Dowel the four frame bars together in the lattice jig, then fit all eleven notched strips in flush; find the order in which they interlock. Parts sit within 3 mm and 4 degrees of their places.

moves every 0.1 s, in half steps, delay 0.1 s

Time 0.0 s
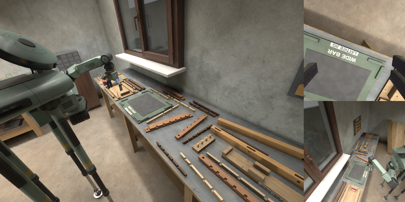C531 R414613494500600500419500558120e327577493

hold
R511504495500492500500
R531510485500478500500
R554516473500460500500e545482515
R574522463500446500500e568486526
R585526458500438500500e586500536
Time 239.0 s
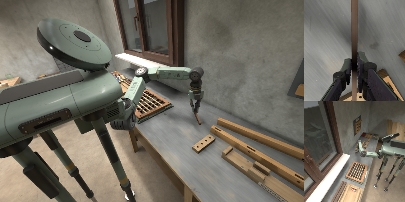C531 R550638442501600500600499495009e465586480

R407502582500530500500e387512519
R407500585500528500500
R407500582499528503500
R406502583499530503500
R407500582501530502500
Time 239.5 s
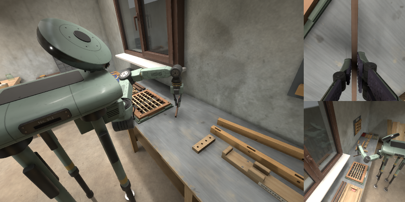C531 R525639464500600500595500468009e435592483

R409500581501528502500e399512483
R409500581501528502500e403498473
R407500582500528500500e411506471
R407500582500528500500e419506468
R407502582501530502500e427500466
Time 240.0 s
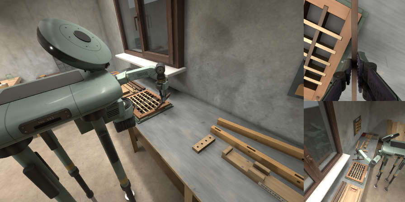C531 R500639486501600500583499444009e409595476

R407500582501530502500e435484460
R409500581501528502500e445492466
R409500581501528502500
R411504580501530502500e460504473
R423526569500526500500e468496475
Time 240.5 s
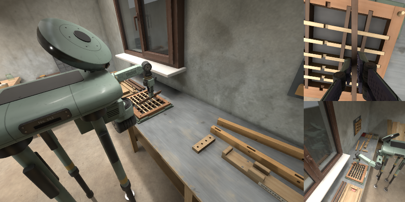C531 R475639508500600499565499424009e395594468

R436548557502520499500
R465556531503512501500
R489550509
R503528501
hold
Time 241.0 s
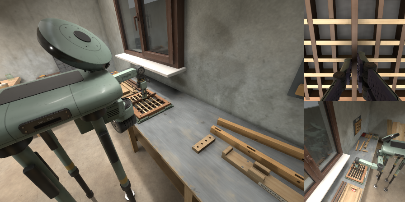C531 R464650518500600500555500416009e391599466

R502500499
hold
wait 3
R502504499
R502508499
R500510500
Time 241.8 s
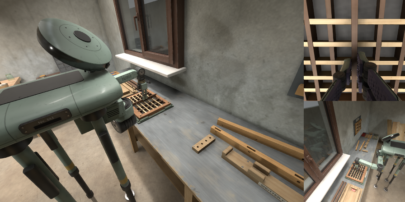C531 R464652518500600500555500416009e391599466

R500510500
R500512500
R500512500
R500512500
R500512500
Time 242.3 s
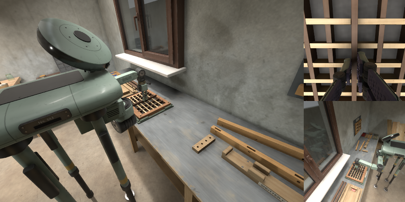C531 R464654518500600500555500416009e391600466

R499508503
R498506504
R498504501
R499504498
R501502497
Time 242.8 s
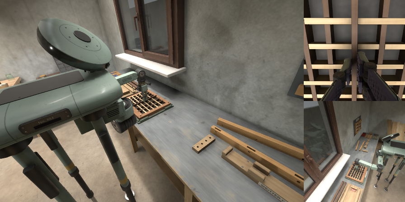C531 R464655518500600500555500416009e391601466

R502502496
R503502498
R502504499
R500504500
R500508500
R500512500
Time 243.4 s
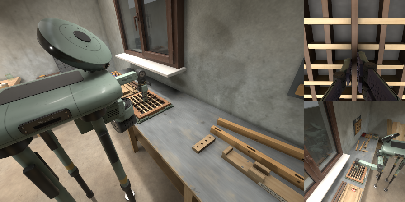C531 R464656518500600500555500416009e390601466

R500516500
R500518500
R500518500
R500518500
hold
hold
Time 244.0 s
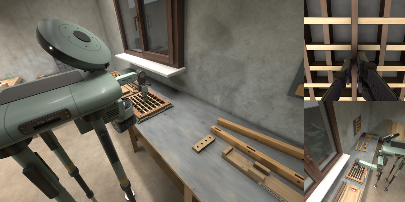C531 R464657518500600500555500416009e390602466

R500510500500500500510
R500500500500500500506
R500492500
R499486498
R499488498
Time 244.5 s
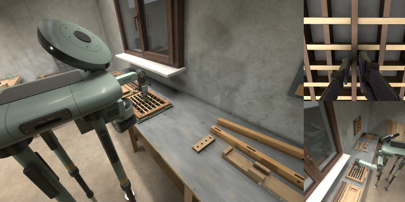C531 R464656518500600500555500416015e390601466

hold
hold
R500500500500500500484
hold
hold
hold
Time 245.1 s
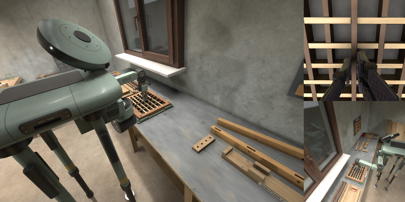C531 R464655518500600500555500416003e390601466

hold
hold
R501504502
R500512500
R500518500
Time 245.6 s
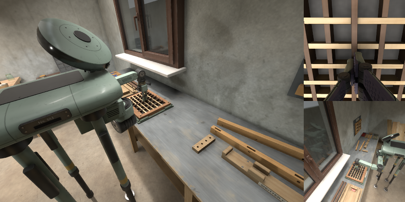C531 R464656518500600500555500416000e390601466

R500520500
R500518500
R500522500
R500526500
R500528500
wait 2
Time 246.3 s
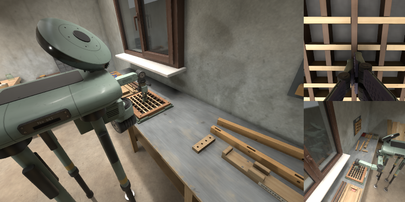C531 R464657518500600500555501416000e390602466

R500506500
R500480500499500498540
R496438498500500500540
R487402491500500500540
R472398482500500500540
R455406474500500500540
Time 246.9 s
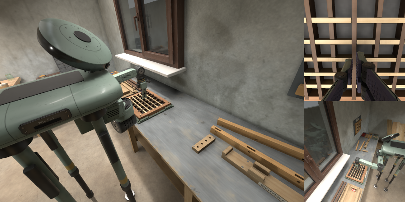C531 R463643516500600500555500416014e389593463

R448412469500500500540
R449422468500500500533
R461442475
R473460484
R487482491
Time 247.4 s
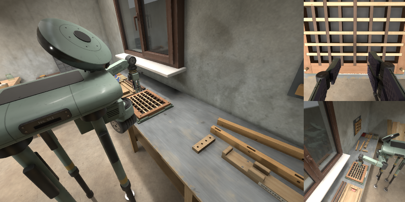C531 R450623509500600501555501416058e383586453

R496496498
hold
hold
hold
hold
R486516516500500500460
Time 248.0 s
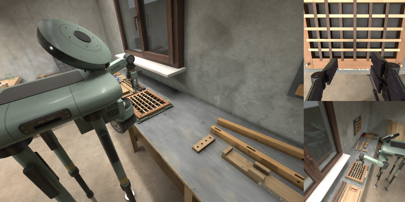C531 R449621508500600500555500416060e382585453

R472532534500500500460
R454552555500500500460e493524504
R443564567500500500460e497512502
R437570573500500500460e496520505
R439572572500500500464e497534511
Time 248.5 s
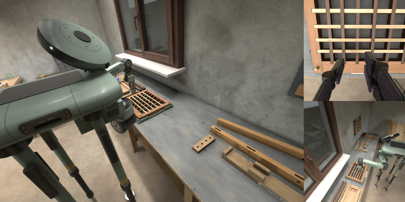C531 R437635523500600499555500416027e381591454

R448584561
R462588545
R480576524503500501500
R494554509
R498536501
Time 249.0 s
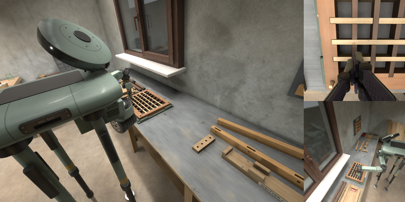C531 R428655533500600499555499416000e381601457

R502526499
R502520499
R500520500
R500524500
R500526500
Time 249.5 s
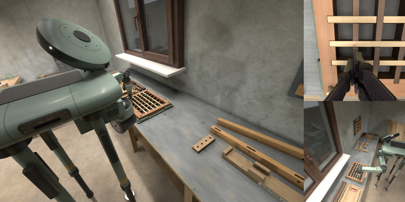C531 R428657533500600501555501416000e380602457

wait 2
R500502500
R502474499497500499540
R510432496499500498540
R521398489500500500540
R544396480500500500540
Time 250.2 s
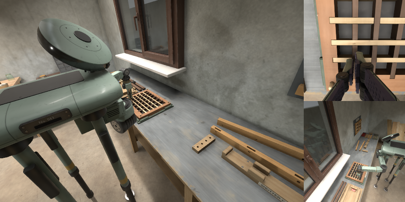C531 R430648532500600500555500416009e382596457

R562412471500500500540
R569418466500500500538
R565424468
R552442477
R534462483
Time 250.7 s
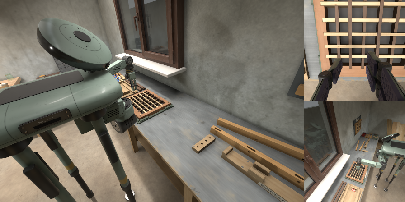C531 R446625525500600501555501416053e388584458

R516482492
hold
hold
hold
R500500500
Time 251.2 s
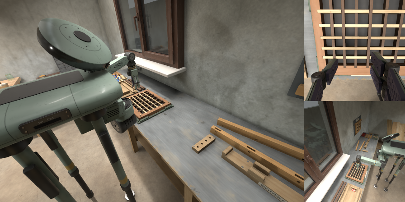C531 R449621523500600500555500416059e389583459

hold
hold
hold
hold
hold
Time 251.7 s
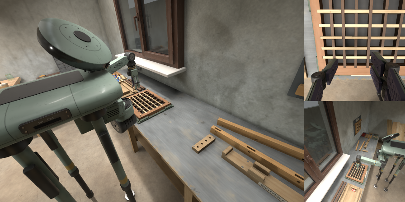C531 R449621523500600500555500416059e389583459

hold
hold
hold
hold
hold
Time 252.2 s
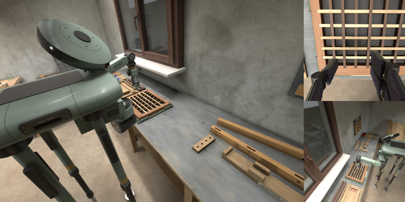C531 R449621523500600500555500416059e389583459

done
